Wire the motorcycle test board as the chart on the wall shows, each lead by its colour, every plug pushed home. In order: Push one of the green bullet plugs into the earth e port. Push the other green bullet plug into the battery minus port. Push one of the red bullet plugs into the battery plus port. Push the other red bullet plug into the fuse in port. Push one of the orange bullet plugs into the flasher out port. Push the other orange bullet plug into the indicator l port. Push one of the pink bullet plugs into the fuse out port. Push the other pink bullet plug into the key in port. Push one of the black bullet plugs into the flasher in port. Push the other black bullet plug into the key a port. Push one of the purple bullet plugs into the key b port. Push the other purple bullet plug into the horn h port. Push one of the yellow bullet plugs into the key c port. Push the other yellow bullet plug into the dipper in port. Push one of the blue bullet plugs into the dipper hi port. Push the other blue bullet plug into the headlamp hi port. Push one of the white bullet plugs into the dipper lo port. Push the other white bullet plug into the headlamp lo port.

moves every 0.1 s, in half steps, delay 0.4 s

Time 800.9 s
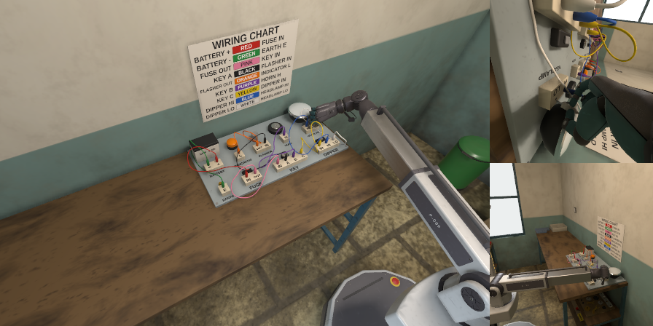C550 R575691487443553563427503432000t519538604i522556604m507532570r492529564l483531556e627663452

R500504500m500501506r500500503l501500505
R500504500m500501505r499501503l500500505
Rm500501504r499501502l500500504
hold
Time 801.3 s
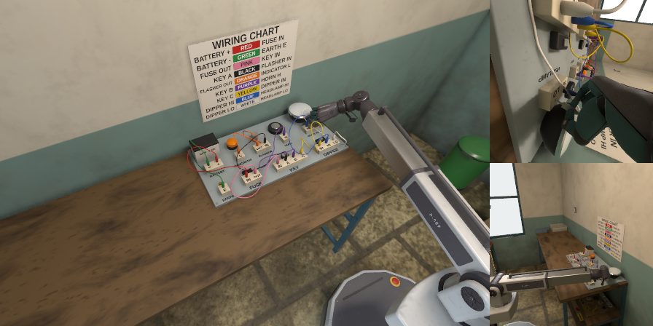C550 R576691487443553563427502432000t519538604i519557604m507532570r492529564l483531557e629663452

Ri501496498
Rt501503498m500500499
Rt501504498m500499498r500500497l501500500
Rt501504497i501495497m500499497r500500496l501500498
Rt501505497m500499496l501500497
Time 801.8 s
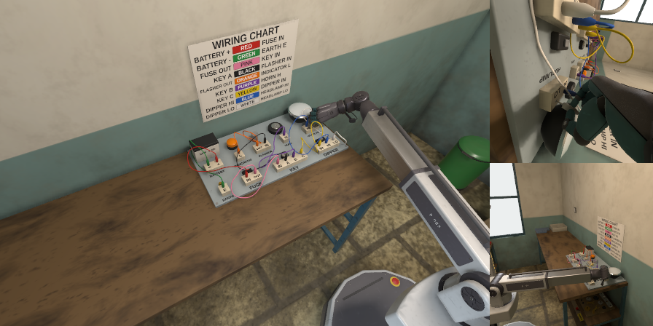C550 R576692487443553563427502432000t518537604i519558604m507534577r492530569l482531562e629664452

R501504501r500500496
Rm500500497r500499496l501501498
R501506501m500500498
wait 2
R500504500
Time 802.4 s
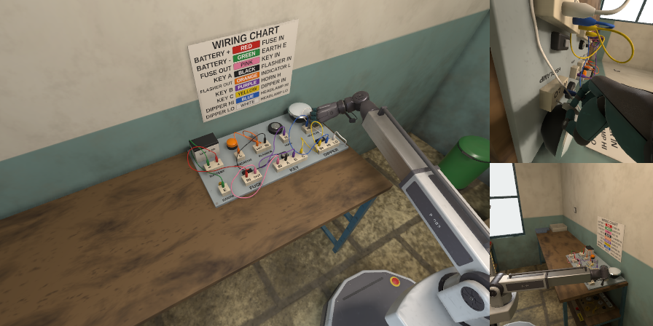C550 R576692487443553563427502432000t518537604i519557603m507533572r492530566l483530558e629664452

hold
hold
hold
hold
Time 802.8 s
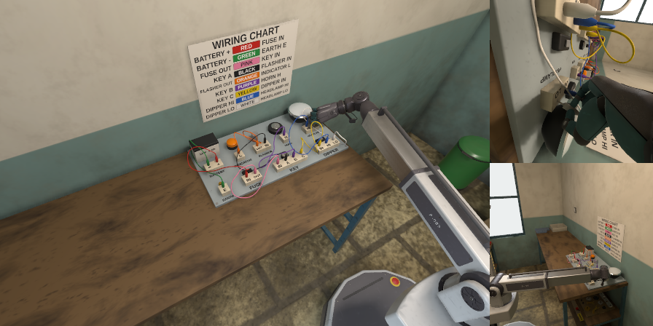C550 R576692487443553563427502432000t518537604i519557603m507533571r492529564l483531557e629664452

hold
Ri500496499m500500499
R501502501
R501500501
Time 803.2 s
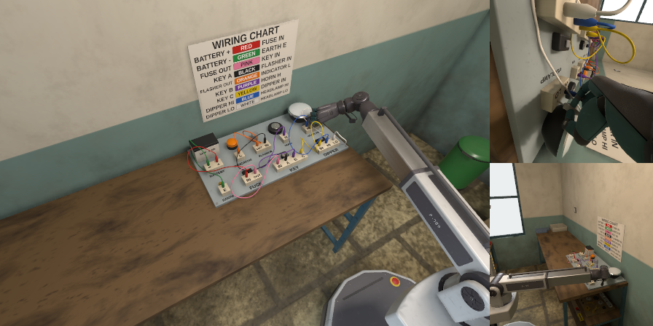C550 R576692487443553563427502432000t518537604i519557603m507533571r492529564l483531557e629664452

R503500500
R504500501
R504502501t500504497i501498499m500500501l501500501
Rt499503497i500498499m500500503r500501500l501500502
Rt499502498m500500505r500501502l501500504
